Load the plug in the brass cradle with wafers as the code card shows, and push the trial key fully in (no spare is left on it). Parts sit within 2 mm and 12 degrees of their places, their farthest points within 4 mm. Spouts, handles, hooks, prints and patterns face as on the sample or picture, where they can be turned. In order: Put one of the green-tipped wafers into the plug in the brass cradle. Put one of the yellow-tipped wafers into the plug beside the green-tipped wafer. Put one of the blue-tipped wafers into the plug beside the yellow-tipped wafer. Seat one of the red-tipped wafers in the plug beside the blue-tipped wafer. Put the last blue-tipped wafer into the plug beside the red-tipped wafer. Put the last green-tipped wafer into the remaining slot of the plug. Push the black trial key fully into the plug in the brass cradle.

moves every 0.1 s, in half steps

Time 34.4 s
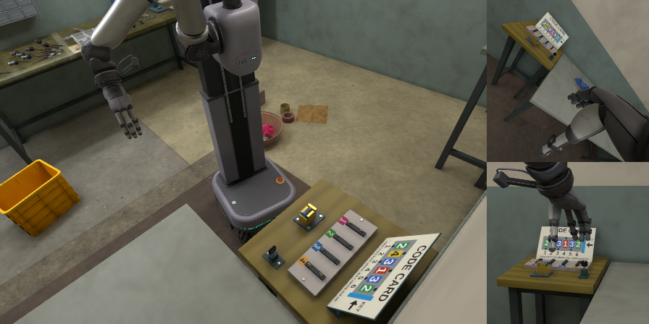C544 R409615413500600500546500411081t513490603i518589604m503590605r489590602e455533454

R502498501
B503502499
B510507496
B520513492
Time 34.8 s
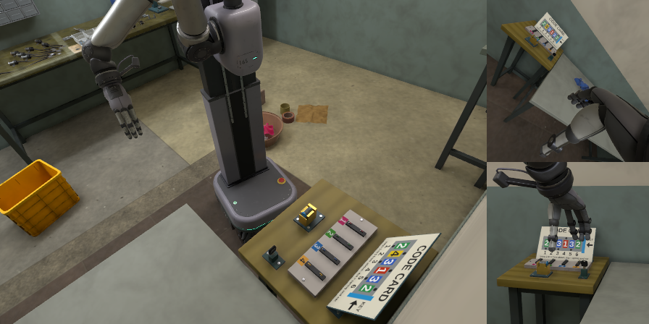C544 R410615413500600500545500411081t513490603i518589604m503590605r489590602e456533453

B531520488
B539525484
B546530481
B551533479
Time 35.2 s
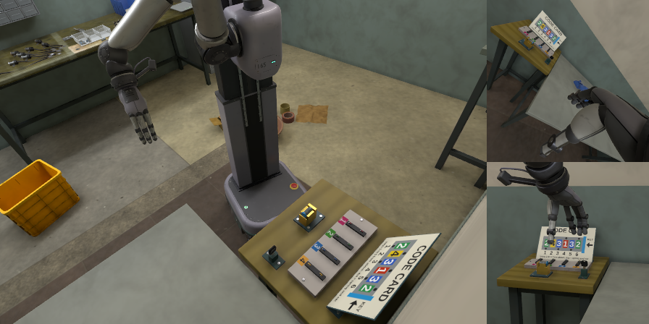C544 R424615405500600500541500409081t513490603i518589604m503590605r489590602e470533445

B554534478
B554534478
B553534479
B550532480
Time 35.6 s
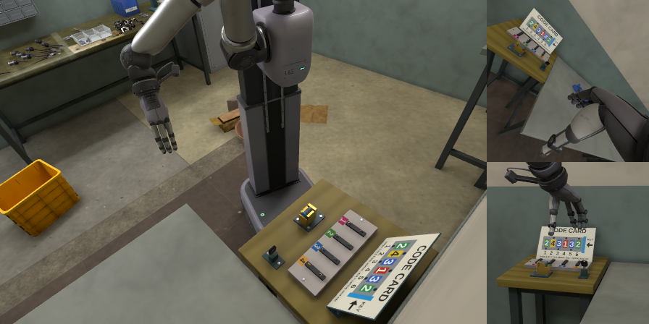C544 R440615394500600500535500406081t513490603i518589604m503590605r489590602e488533431

B545529482
B538524484
B529519488
B519513492
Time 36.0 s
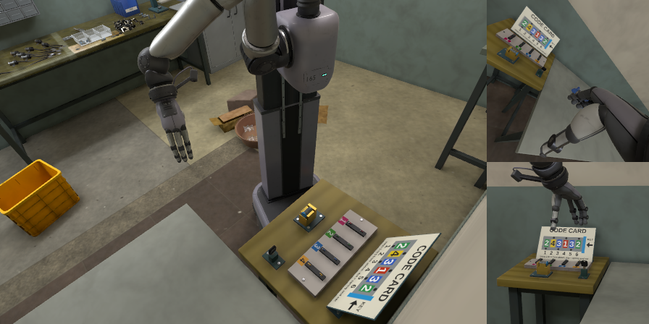C544 R450615386500600500530500405081t513490603i518589604m503590605r489590602e501533420

B509506496
hold
hold
hold
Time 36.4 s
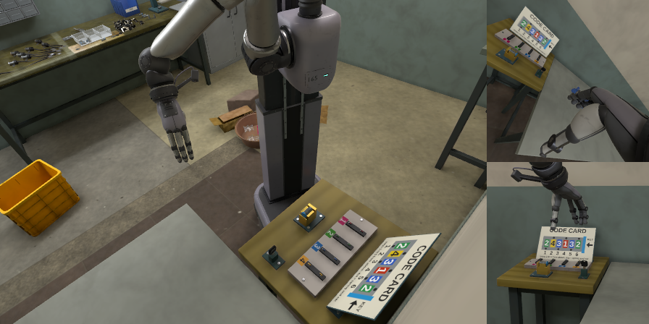C544 R450615386500600500530500405081t513490603i518589604m503590605r489590602e502533419

hold
hold
hold
hold
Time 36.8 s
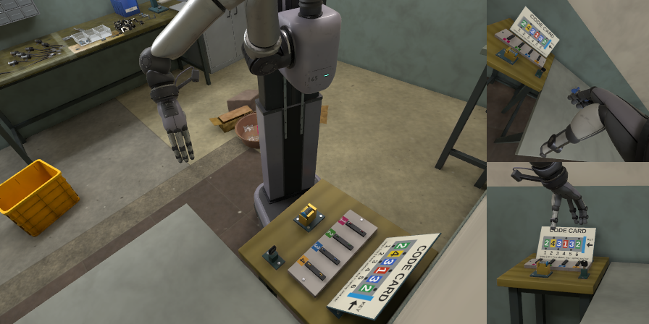C544 R451615386500600500530500405081t513490603i518589604m503590605r489590602e503533419

hold
hold
R503496500e505508504
Re510518507
R502496501e515528511
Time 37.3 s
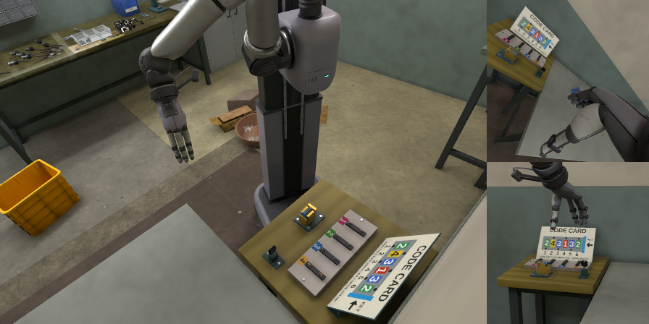C544 R451615386500600500530500405081t513490603i518589604m503590605r489590602e503534419

Re516536512
Re518540513
R502498501e516540512
Re515538511
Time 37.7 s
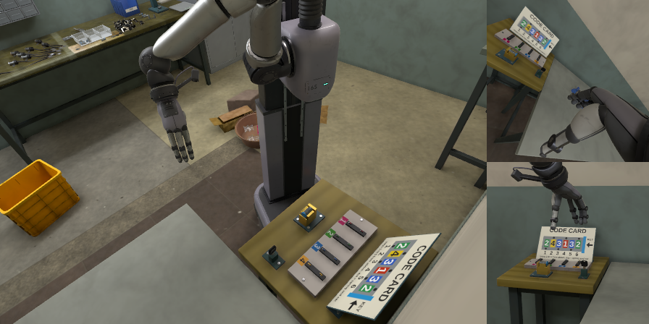C544 R451615386500600500530500405081t513490603i518589604m503590605r489590602e506540421

R502500501e511532508
Re507524507
hold
hold
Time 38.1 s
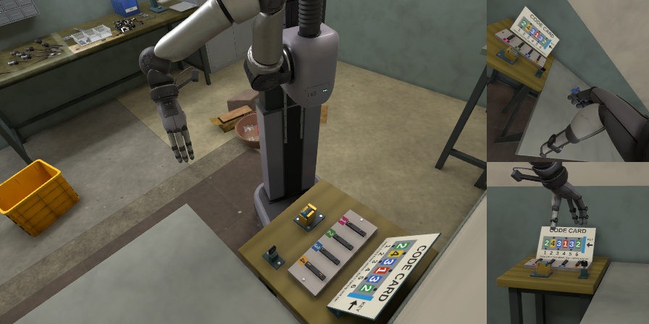C544 R451615386500600500530500405081t513490603i518589604m503590605r489590602e508544423

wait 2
Rm500499500
Ri498500500m500487500r500493501
Ri497500500m500460488r500468497
Ri496500500m501453471r501447475
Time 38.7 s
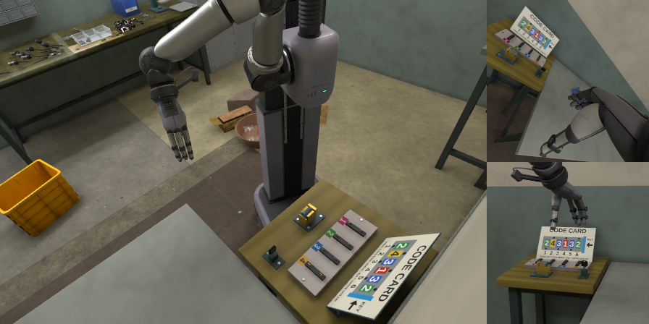C544 R451615386500600500530500405079t513490603i516589604m503573604r489579603e508544423

Ri497500500m502464460r502454458
Rm502484469r502476461
Ri499500500
Rm500499495r501499493
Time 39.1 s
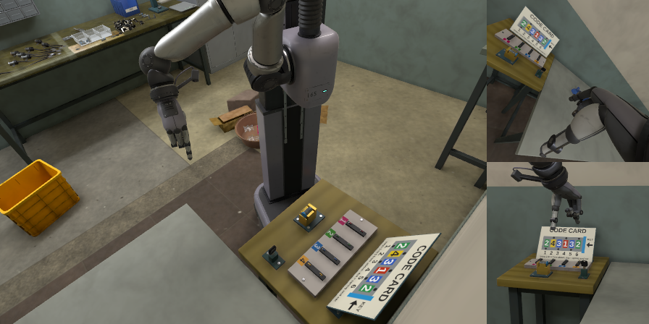C544 R451615386500600500530500405061t513489603i513589604m505537564r492533561e508544423

Rm500500498r500500495
R508500499497496500500t500508501i500492501r500501496
R518500496494490501500t500512501i500489501
R534504490492478501500t500513501i500488501
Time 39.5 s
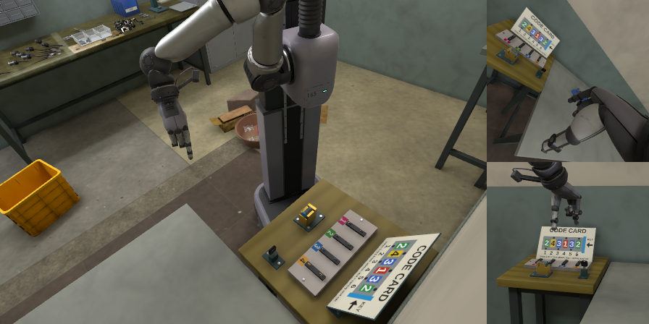C544 R451615386500600499532499405051t513496604i513581605m505537563r492534556e508544423

R553508484486464502500t500512500i500487500e513500499
R574512477479450502500t500512500i500487500e519504494
R591514469473438503500t500513500i500488500e516502499
R602516465470432503500t500512500i500488500e509498509
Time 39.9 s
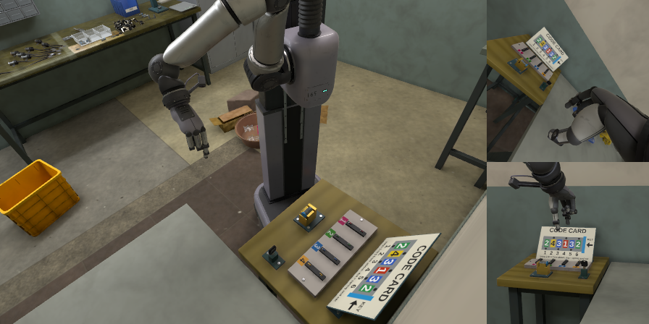C544 R462617382500599489555491417028t513511605i513566605m505537562r492534556e511544423

R605518464469428502500t500510500i500488500e502494511
R606518465468426504500t500508500i500488500e497496508
R607518464466424503500t500509500i500495500e494500501
R607518464466424503500t500506500i500495500e495502494
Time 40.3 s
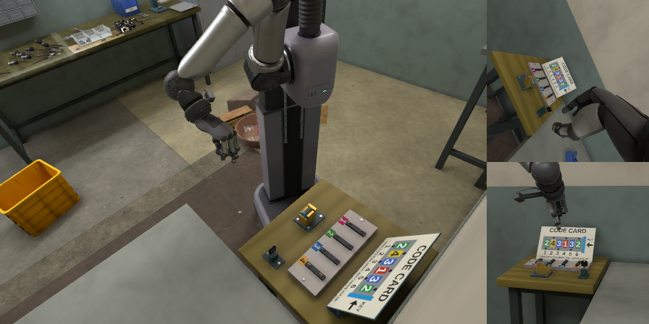C544 R479620375506596472584480449011t513522605i513553605m505537562r492534556e511544425

R607518461467426501500t501510497i502489496m500500499r500500499e495506486
R606518463469426502500t500503500i500498500m500499500r499500500e497508480
R606518463469426502500t500509497i501492497m500500499r500500499e499512474
R606520463469424502500t502519492i503483492m500500498r500500498e466504485
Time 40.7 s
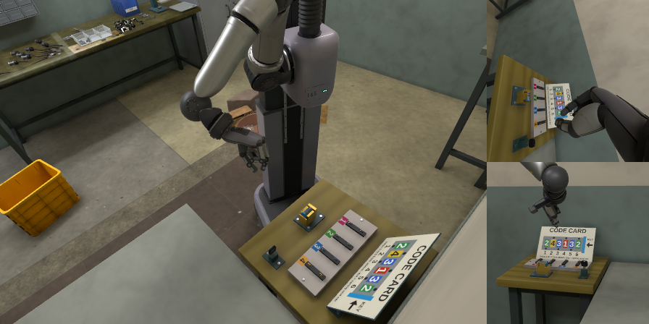C544 R495623369517591461596476488001t513529604i514548604m505536562r491534555e511545422

R606522463469426502500t500502500i500499500m500501500r500499500e399496504
R601522462469428502500t501508498i501494498m500500499r500500499e352500507
R598522462469432502500t500495502i499506502m500500501r500500501e351520491
R591532462470444503500t500494502i499507502m500500501r500500501e380542468
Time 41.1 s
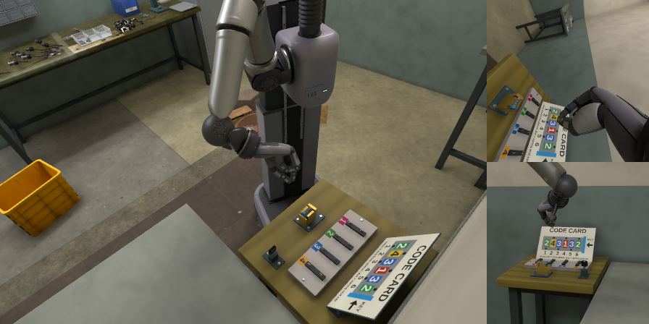C544 R514628361536583458590480538000t513534603i514544603m505537561r492534554e492545421

R586546463476458502500e413556450
R575564468483472503500e436562442
R564580472e451570435
R556590476494494501500e458576435
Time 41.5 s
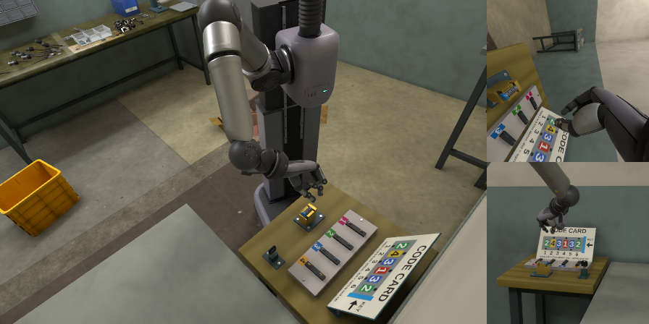C544 R528637355543579457581487557003t513528605i513550605m505537562r492534555e480555412

R552596479496498502500e462586436
R550594479e466590441
R546590481e474588447
R537578482497502500500e483580456
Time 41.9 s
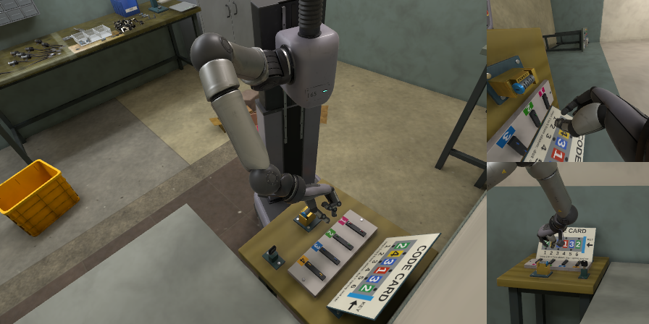C544 R536653351543579456580489558003t513528605i513550605m505537562r492534555e474569402

R531566485e488568465
R523550489e491554474
R513536492499500502500e493542483
R508522496e493530490
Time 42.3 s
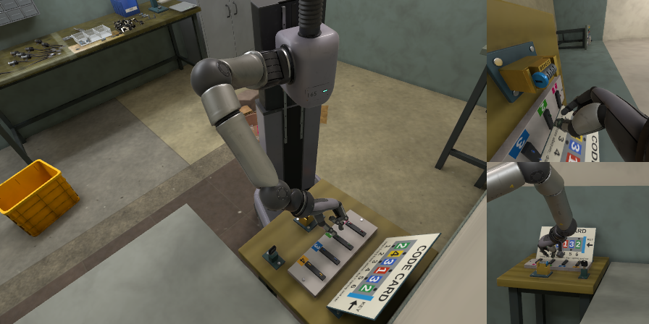C544 R540663349542579456581489558003t513528605i513550605m505537562r492534555e473579397

R504514498e492522494
hold
hold
R502500501
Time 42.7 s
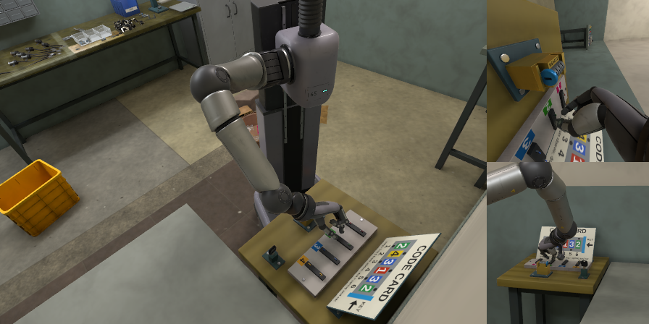C544 R540665348542579456581490558003t513528605i513550605m505537562r492534555e472582396

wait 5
R502498504
hold
hold
hold
R500506503
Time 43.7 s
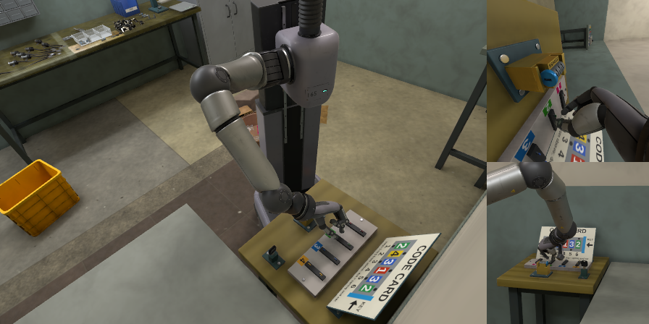C544 R541665348542579455581490558003t513528605i513550605m505537562r492534555e472582396

R499512504e491516499
R498514503e488520499
R499510502e488518499
hold
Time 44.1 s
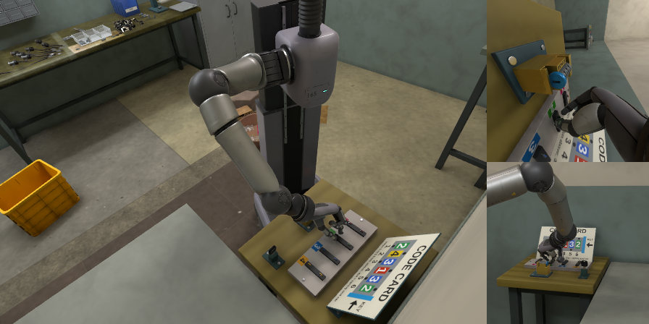C544 R540667349542579456581490558003t513528605i513550605m505537562r492534555e470585396

hold
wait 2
R502500501
hold
Re494508501
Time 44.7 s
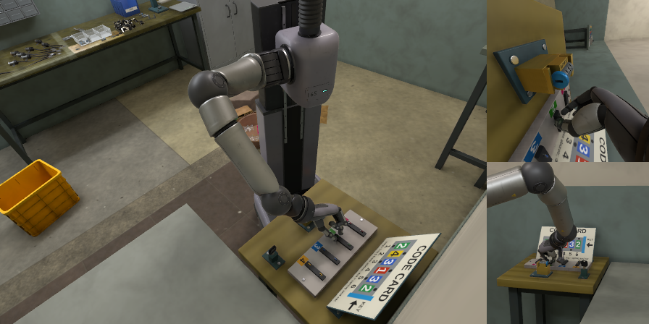C544 R540668349542579456581490558003t513528605i513550605m505537562r492534555e470585396

hold
R500500503
hold
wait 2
R502498501t499506500i500496501
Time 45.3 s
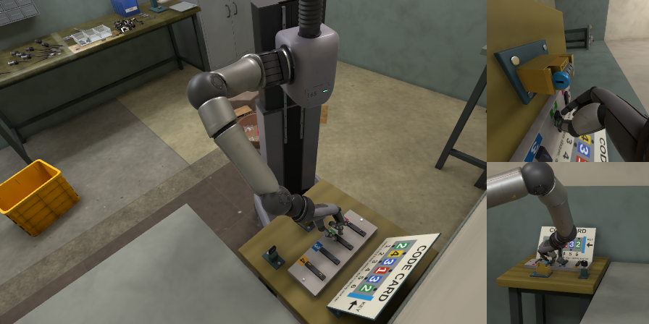C544 R540668349542579455581490558003t513528605i513550605m505537562r492534555e469586396

hold
Rt500501500i501494500
Rt501503499i501495499
Rt501507498i501493498m500500499r500500499
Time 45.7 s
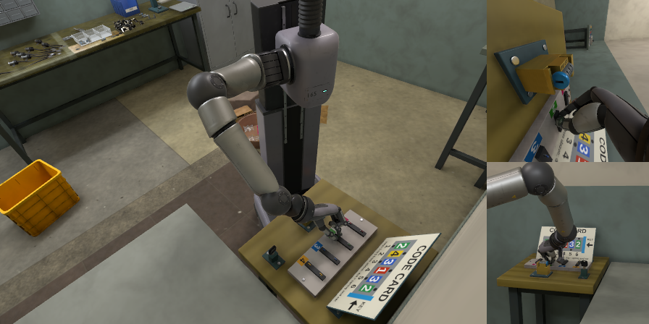C544 R540668349542579455581490558000t512530605i514547606m505537562r492534555e469586396

Rm500500497r500500498
Rr500500497
Rm500500497
R502498501i501496498r500501498
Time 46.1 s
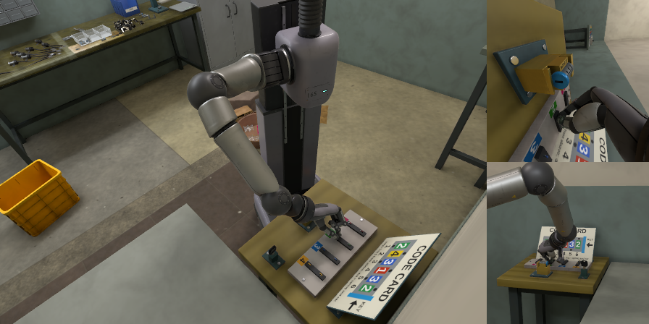C544 R540668349542579455581490558000t512534604i514544605m505537559r492534553e469586396

R502494501m500500498
R500488503r500501499e491500506
R499480504e486498509
R489474509501500498500e474498516
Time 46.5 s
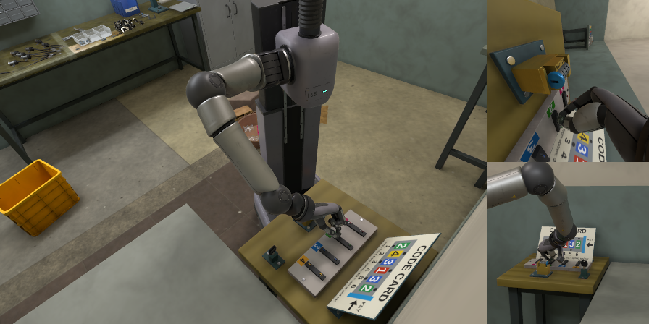C544 R540666349542579455581490558000t512534604i514543605m505537557r492535551e468586397

R474474519502500497500e459500527
R463478528504500495500e449504533
R459486530
R468492524502500497500
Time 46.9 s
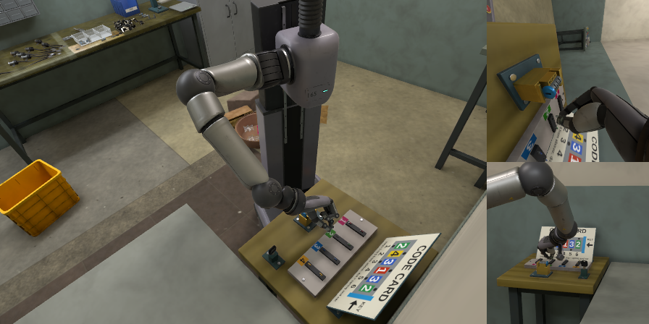C544 R536663352543579456581488558000t512534604i514543605m505537557r492535551e461586402

R482496514
hold
hold
hold
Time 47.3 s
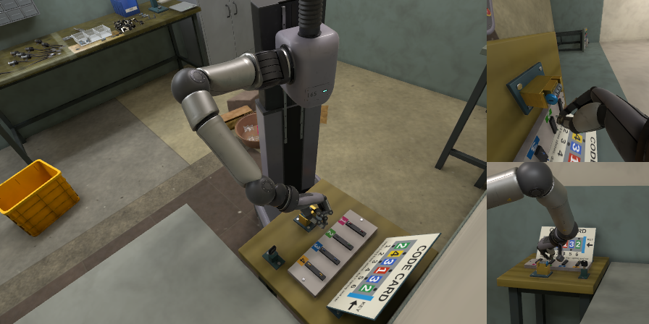C544 R533662354544579457580486558000t512534604i514543605m505537557r492535551e459586404

R494488515498498503500
R488476531494498505500
R475464551490496507500
R466460564490496507500
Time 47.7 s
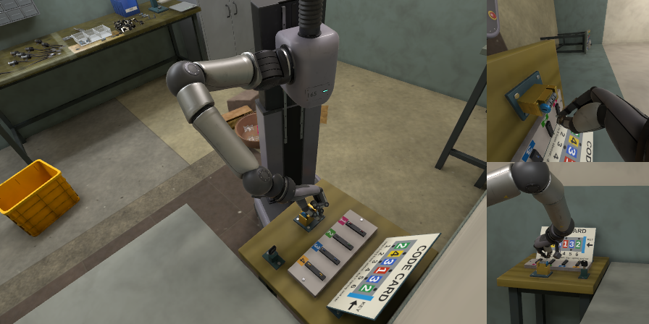C544 R530659359543578455580491559000t512534604i514543605m505537557r492535551e456583408

R466472562491496506500e453486562
R473490547495496504500e461500548
R485502528
R493506513
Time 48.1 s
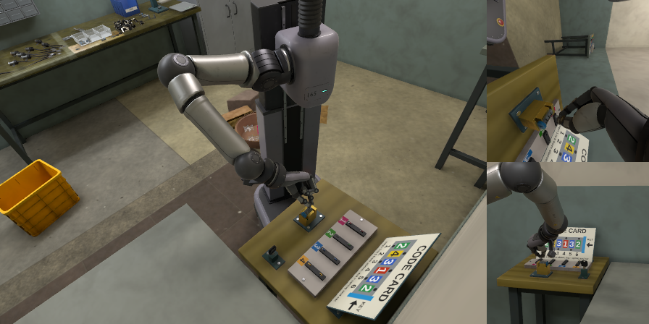C544 R525656366542578453579494561000t512534604i514543605m505537557r492535551e449582417

R498504506
hold
hold
hold
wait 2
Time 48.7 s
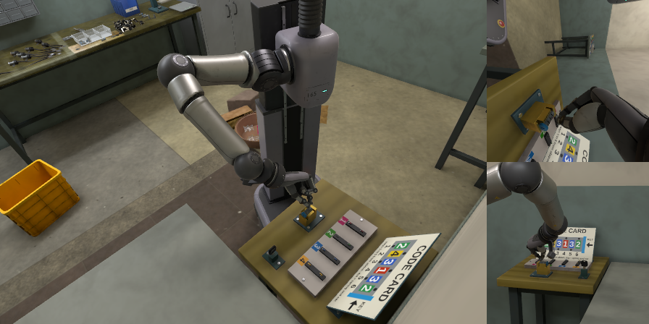C544 R525657367542578453579494561000t512534604i514543605m505537557r492535551e448582417

Rt502504499i500497500
hold
hold
Rt501504499i501494498
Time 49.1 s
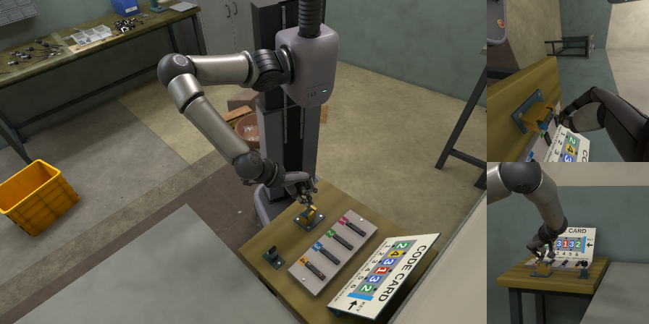C544 R525657367542578453579494561000t513534604i514544606m505537557r492535551e449582417

hold
hold
R501504498
R501508498
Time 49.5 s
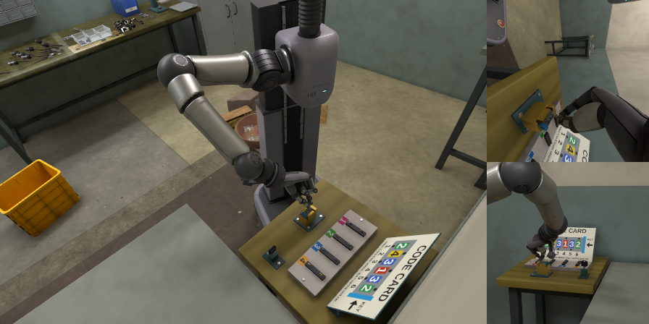C544 R525657367542578453579494561000t513533605i514543605m505537557r492535551e449582417

R500508497
R501506498499500502500t500506499i500496499
hold
R502502501500500500500
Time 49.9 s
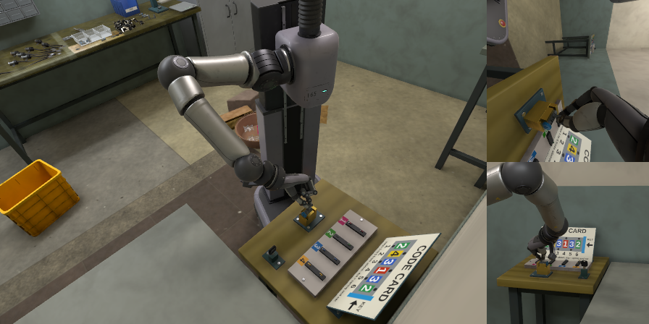C544 R525658366542578453579495561000t513534605i514544606m505537557r492535551e449583416

R503500502502500497500
R503500502504500495500
R503500502506500495500
R503500502506500495500
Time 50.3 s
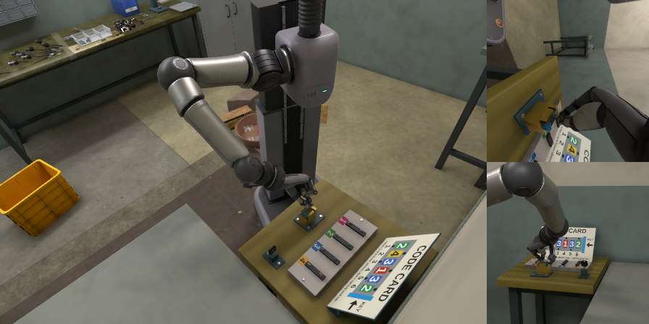C544 R525659367543578454579493561000t512534605i514544606m505537557r492535551e448584416

R503500502506500495500
R503500502505500494500
R502500501505500494500
hold
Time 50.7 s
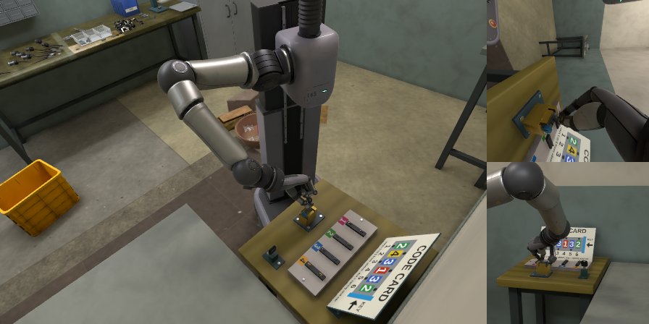C544 R525659367546578457578487561000t512534605i514544606m505537557r492535551e448586416

R500500500500500500500
R500500500498500503500
R500500500496500505500
R500500500496500505500
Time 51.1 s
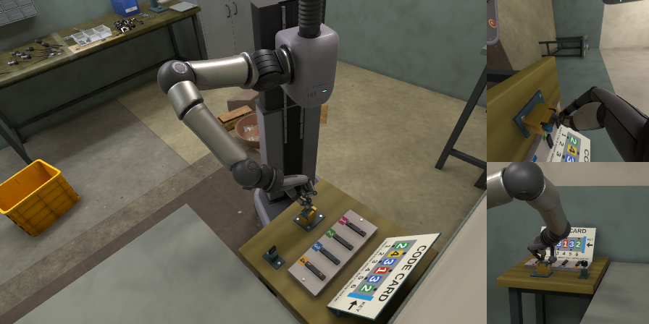C544 R525659367546578457578488561000t512534605i514543606m505537557r492535551e448586416

hold
hold
hold
hold
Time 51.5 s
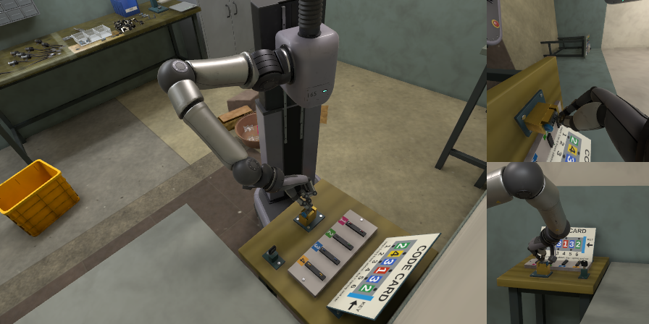C544 R525659366545578456579490561000t512534605i514543606m505537557r492535551e448585416

hold
R502496501
hold
hold
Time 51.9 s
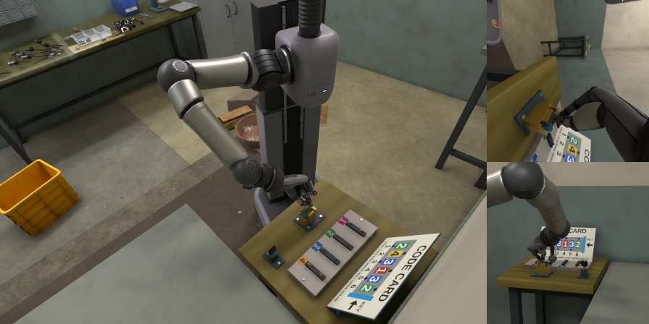C544 R525659366544578456579490561000t512534605i514543606m505537557r492535551e448585416

R499498502
hold
R499500502
hold
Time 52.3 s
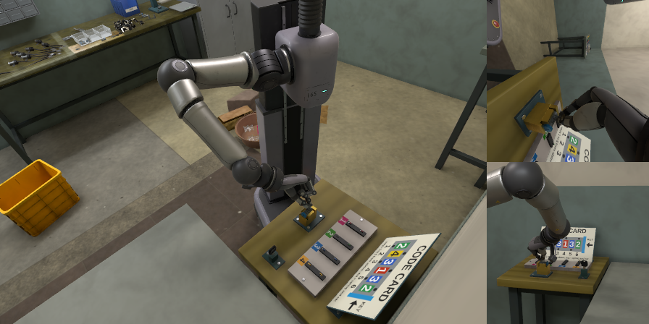C544 R525659367545578456579490561000t512534605i514544606m505537557r492535551e448585416

R502502501
hold
hold
hold
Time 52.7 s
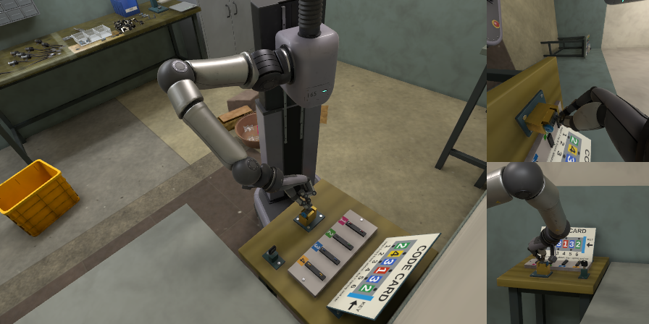C544 R525659367545578456579490561000t512534605i514544606m505537557r492535551e448585416

hold
hold
R503500500498500499500
R503502500496500495500
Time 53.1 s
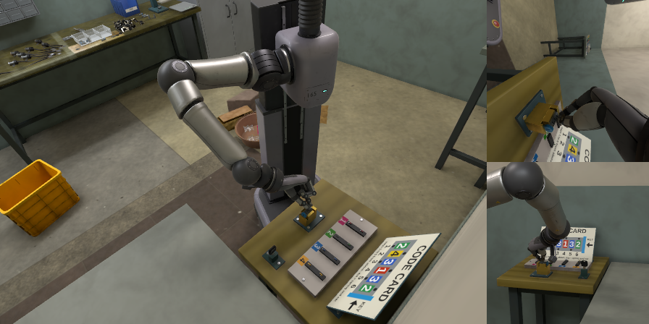C544 R525659367545578456579490561000t512534605i514544606m505537557r492535551e448585416

R500502500491500491500
R499502502487500488500
R498502503482500484500e461564534
R499504504478500479500
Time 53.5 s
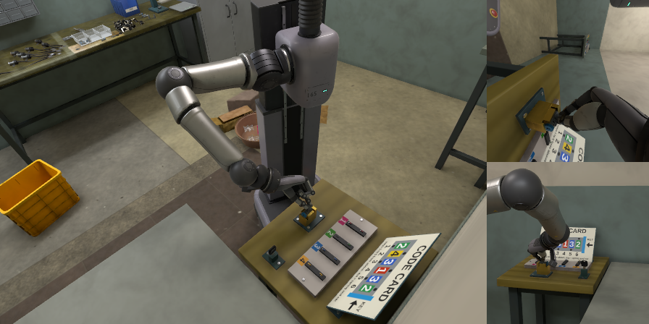C544 R525660366549572451578489562000t512534605i514544606m505537557r492535551e444591419

R498504503475500477500e460580545
R499506504475500477500
R500504503482500484500
hold
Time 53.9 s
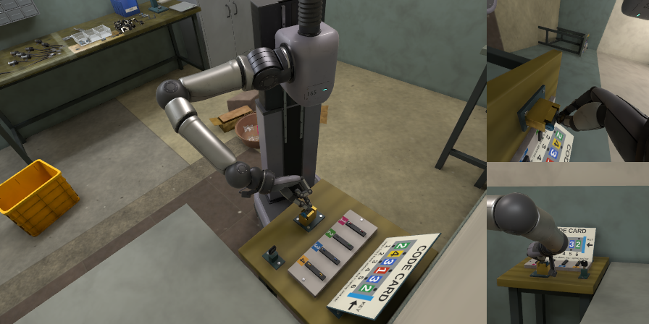C544 R524660367557558442576488563000t512534605i514544606m505537557r492535551e439603426

hold
hold
R502500501
hold
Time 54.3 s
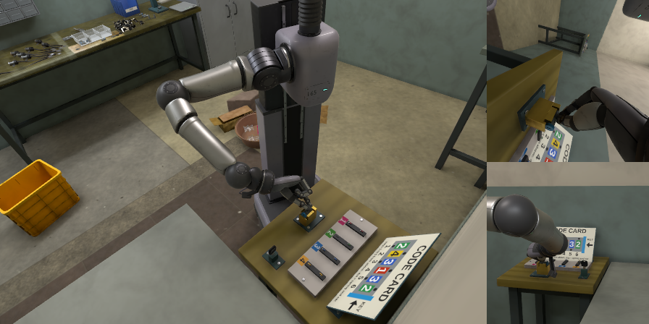C544 R524660367558556441576488564000t512534605i514544606m505537557r492535551e438604426

hold
hold
hold
Rt501502499i500498499
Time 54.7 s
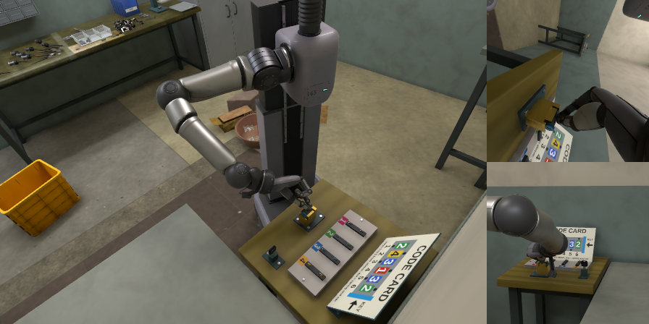C544 R524660367558556441576488563000t512534605i514544606m505537557r492535551e438604426

Rt501500500i500499500
Rt500498500i500501500
Rt500497500i500503500
Rt500496500i499504500
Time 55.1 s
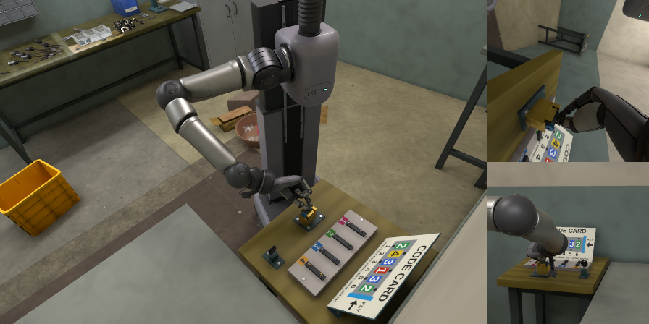C544 R524660367558556441576488563000t511532605i514546606m505537557r492535551e438604426

Rt500494500i499506500m500500501r500500501
Rt501495500i499504500m500499503r500499503
Ri500502500m500499503
Rm500499503r500499503
Rt502499500m500500502
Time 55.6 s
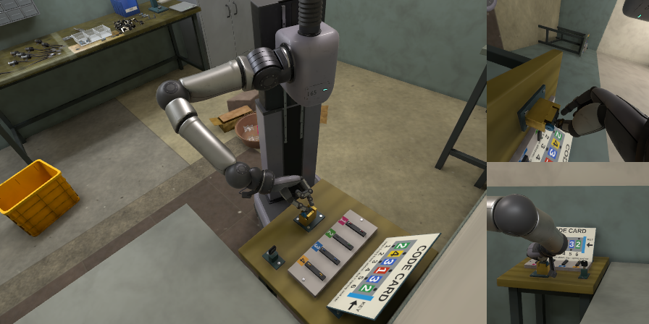C544 R524660367558556441576488564003t511528605i513550606m505536560r492534554e438604426

Rr500500501
hold
R502498501t503500500m500500501
hold
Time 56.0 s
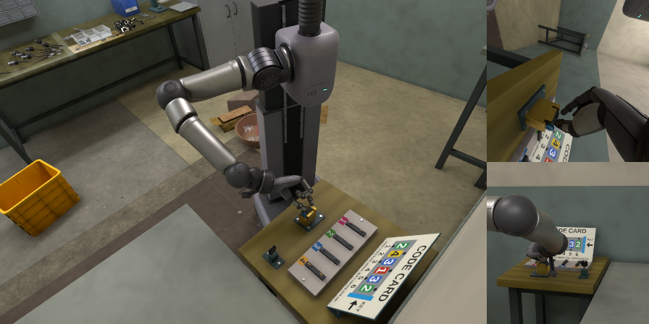C544 R524660367558556441576488564003t512528604i513550606m505536562r492534555e438604426

hold
hold
hold
R502494501t503499500
R501490498
